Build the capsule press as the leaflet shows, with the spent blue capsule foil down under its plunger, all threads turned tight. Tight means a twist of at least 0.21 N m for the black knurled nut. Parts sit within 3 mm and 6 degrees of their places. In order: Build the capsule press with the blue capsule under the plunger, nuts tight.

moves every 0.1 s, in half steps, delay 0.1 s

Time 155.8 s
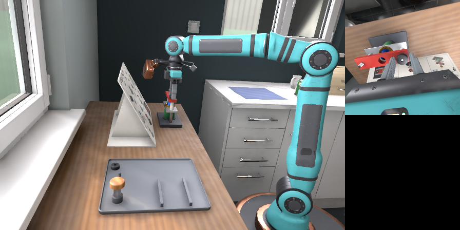C520 R508575528500600500549500413038

R503496497500358500500
R503498497499358501500
R504498499499358501500
R503498500500360500500
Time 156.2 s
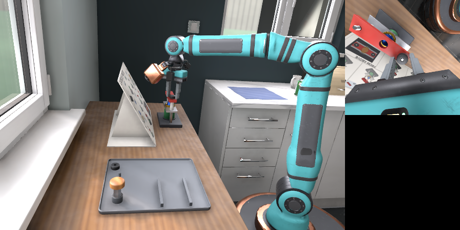C520 R508575528500600500598500478038

R501496499500360500500
R501498499500358500500
R501498499500358500500
R501498499501384499500
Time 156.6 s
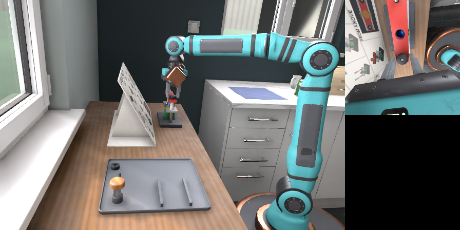C520 R508576528500600500582500557038

R501496499501428499500
hold
hold
R503498497500498500462
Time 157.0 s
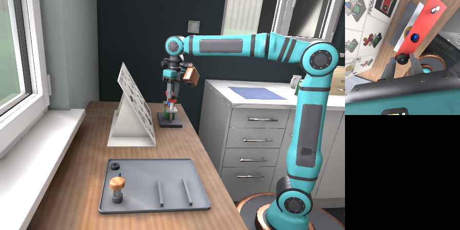C520 R508575528500600500560500580038

hold
hold
hold
R503498497500526500500
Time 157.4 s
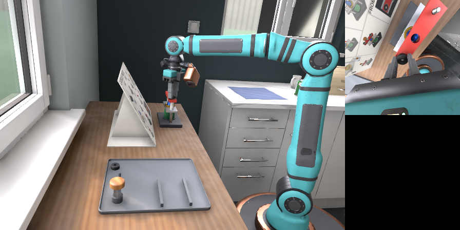C520 R508575528500600500560500580026

R503498497500570500500
R501498499500610500500
R501498499500632500500
R501498499500638500500
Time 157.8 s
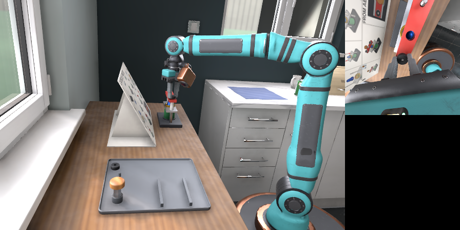C520 R508575528500600500587500549026

R501498499500640500500
R503498497500642500500
R503498497500642500500
R503498497500642500500
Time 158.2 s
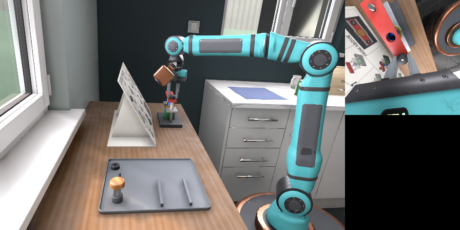C520 R508575528500600500595499469026

R503498497500642500500
R504498499500642500500
R504498499500642500500
R504498499500640500500
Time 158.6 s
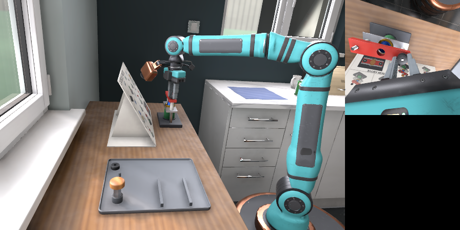C520 R508575528500600499541499409026

R503498497501640499500
R503498497501642499500
R503498497500642500500
R503498497500642500500
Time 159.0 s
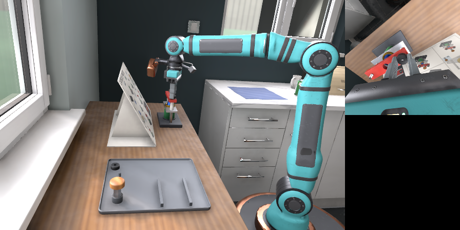C520 R508576528500600500451500413026

R503498497500642500500
R503498497500642500500
R503498497500642500500
R503498497500642500500
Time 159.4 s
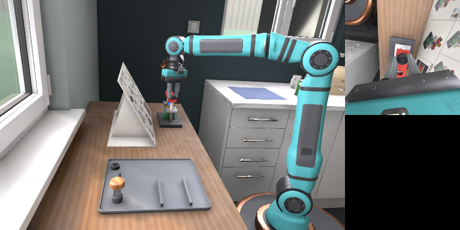C520 R508576528500600500405500468026

R503498497500642500500
R503498497500640500500
R503498497500640500500
R503498497500642500500
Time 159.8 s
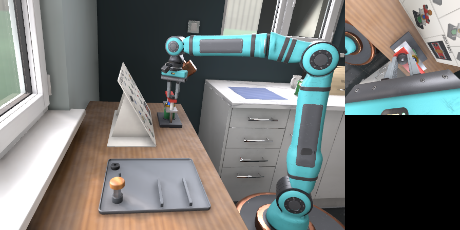C520 R508576528500600501413500548026

R503498497500642500500
R503498497500642500500
R503498497499642501500
R503498497499616501500
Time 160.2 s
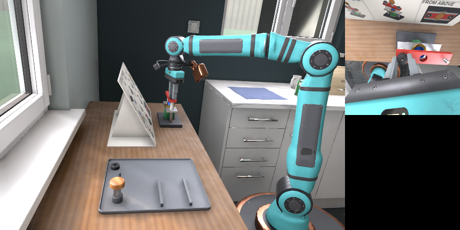C520 R508576528500600501477500597026

R503498497500572500500
hold
hold
hold
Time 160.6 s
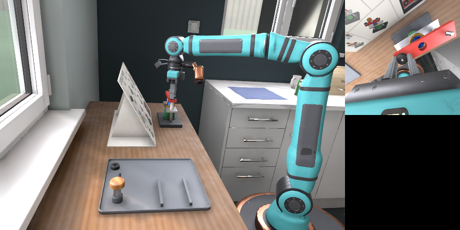C520 R508576528501600500519500598026

hold
R501498499500500500511
hold
hold
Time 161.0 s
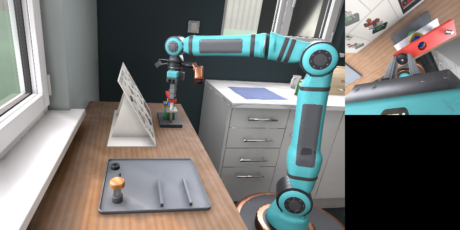C520 R508576528501600500519500598037

hold
R503496497499492501500
R503496497499454501500
R504498499500410500500
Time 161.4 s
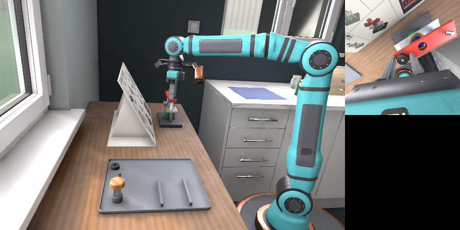C520 R508576528500600500505500600037

R503498500500376500500
R501498499500362500500
R501496499501360501500
R503498497501358501500
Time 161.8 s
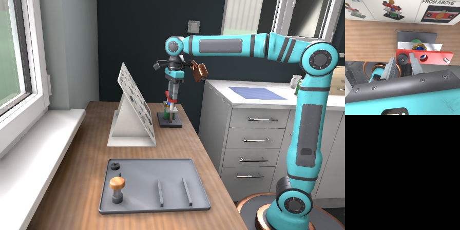C520 R508576528500600500441501581037

R503498497501358501500
R501498499500358500500
R501496499500358500500
R501496499501358501500
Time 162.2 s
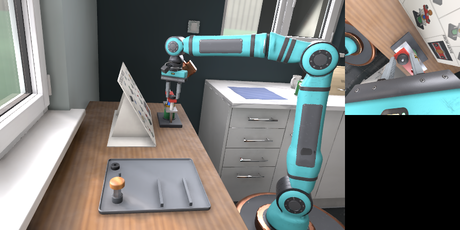C520 R508576528501600500401501510037

R503496497501358501500
R504498499501360501500
R503498500500360500500
R503498500499360501500
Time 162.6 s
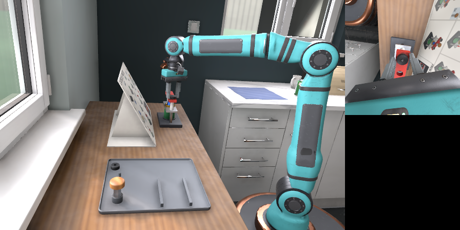C520 R508576528501600500433500426037

R501496499499358501500
R503496497499358501500
R503496497500358500500
R503498497500358500500
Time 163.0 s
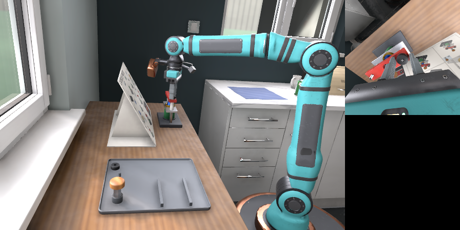C520 R508576528500600500499500400037

R501498499500358500500
R503498500499358501500
R503498500499360501500
R503498500499360501500
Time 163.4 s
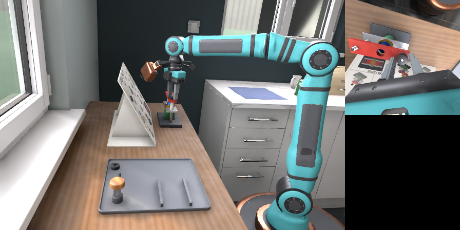C520 R508576528500600500573500432037

R501496499500358500500
R501496499500358500500
R501496499500358500500
R503498497500358500500
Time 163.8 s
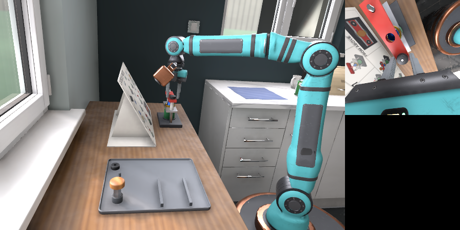C520 R508576528500600500600500509037

R503498497500358500500
R503498497501366499500
R501498499501406499500
R501498499501450499500
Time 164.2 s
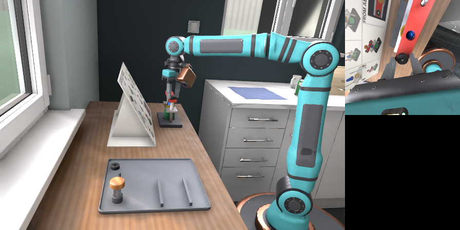C520 R508576528500600500566500575037

hold
R501496499500496500463
hold
hold
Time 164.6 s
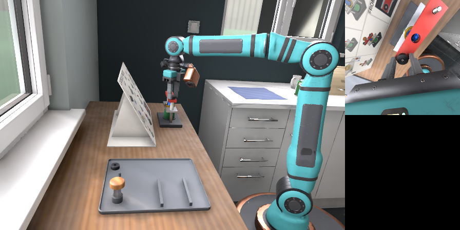C520 R508576528500600500560500580028

hold
R501498499500508500500
R501498499500546500500
R501498499500590500500
R503498497500624500500
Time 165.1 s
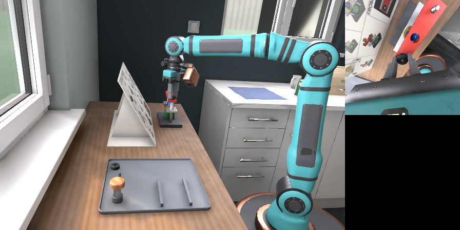C520 R508576528500600500571500571028

R503498497500636500500
R503498497500640500500
R503498497500642500500
R503498497500642500500
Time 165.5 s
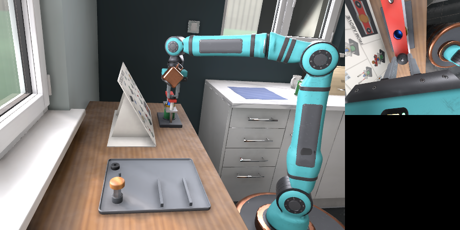C520 R508576528500600500600500500028

R504498499500642500500
R504498499500642500500
R504498499500642500500
R503498497500642500500
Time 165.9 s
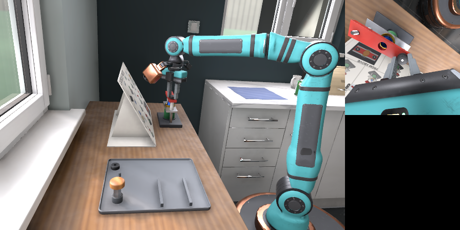C520 R508576528500600500567500426028

R503498497500642500500
R503498497500642500500
R503498497500640500500
R503498497500640500500
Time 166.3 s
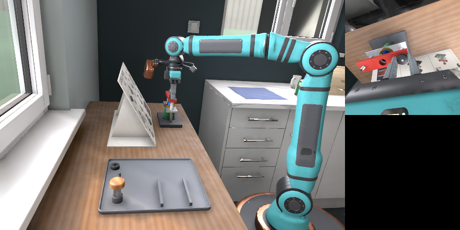C520 R508576528500600500480500402028

R503498497500642500500
R503498497500642500500
R503498497500642500500
R503498497500642500500
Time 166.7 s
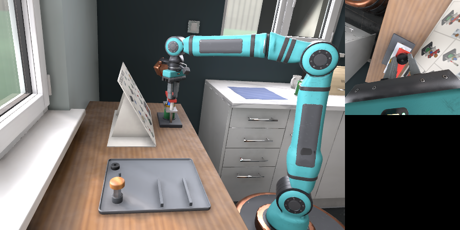C520 R508576528500600500414500449028

R503498497500642500500
R503498497500642500500
R503498497500642500500
R503498497500640500500
